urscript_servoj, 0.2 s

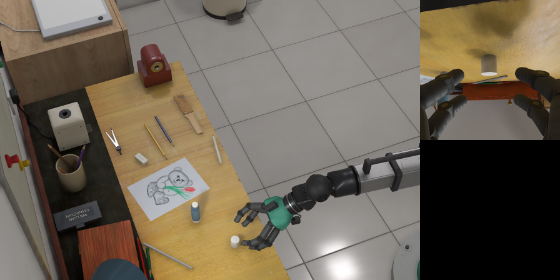R joints 53 82 82 0 -36 -90, 562 -667 55, 49 -64 -59, 79 61 0, 60, tips 18 -38 146, 18 38 147, -18 38 147, -18 -38 147. Torso joints 621. Camera 1468 -323 1644, -57 -28 -77, -41 91 -3
servoj([0.9165, 0.082, 0.082, -0.0010, -0.6360, -1.5671])
rq_move(134)
set_thumb([0.018, -0.038, 0.146])
set_index([0.018, 0.038, 0.147])
set_middle([-0.018, 0.038, 0.147])
set_ring([-0.018, -0.038, 0.147])
set_torso([0.621])

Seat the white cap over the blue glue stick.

servoj([0.9160, 0.086, 0.086, -0.0013, -0.6509, -1.5663])
rq_move(152)
set_thumb([0.018, -0.033, 0.146])
set_index([0.018, 0.033, 0.147])
set_middle([-0.018, 0.033, 0.147])
set_ring([-0.018, -0.033, 0.147])
